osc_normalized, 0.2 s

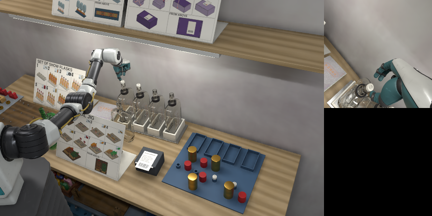R 700 -413 338, 0 0 -100, 98 -21 0, 34, tips 15 22 124, 24 72 126, 6 71 125, -10 40 66, -21 40 59. Base. Camera -768 -671 1328, 76 3 -65, -3 -100 -8

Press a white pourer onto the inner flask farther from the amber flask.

[0.002, 0.003, 0.000, 0.000, 0.000, 0.000, 0.30, 0.000, 0.000, 0.000, 0.000, 0.000, 0.000, 0.000, 0.000, 0.000, 0.000, 0.000, 0.000, 0.000, 0.000, 0.000, -0.001, -0.004, 0.000]
